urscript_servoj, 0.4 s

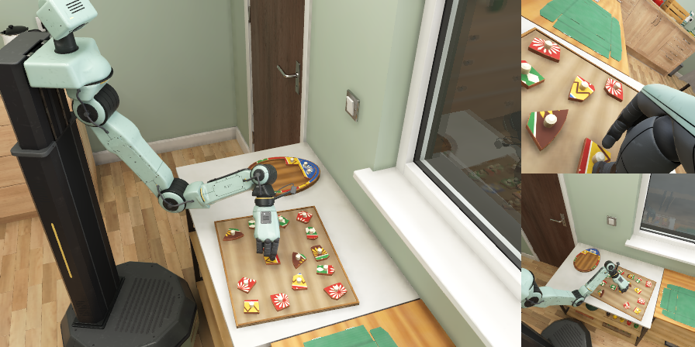R joints 4 27 92 -38 -106 64, 649 -159 799, 1 0 -100, 12 -99 0, 10, tips 19 36 148, 21 77 150, 8 53 89, -13 49 80. Torso joints 530. Base. Camera 762 -1345 2025, -10 79 -60, 99 11 -2
servoj([0.0732, 0.4670, 1.6027, -0.6612, -1.8512, 1.1182])
rq_move(234)
set_thumb([0.019, 0.036, 0.148])
set_index([0.021, 0.077, 0.150])
set_middle([0.008, 0.053, 0.089])
set_ring([-0.013, 0.049, 0.080])
set_torso([0.530])
set_base([0.000, 0.000, 0.0000])

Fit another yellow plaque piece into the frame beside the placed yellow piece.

servoj([0.0740, 0.4590, 1.5879, -0.6568, -1.8324, 1.1329])
set_middle([0.008, 0.052, 0.089])
set_base([0.000, 0.000, 0.0002])
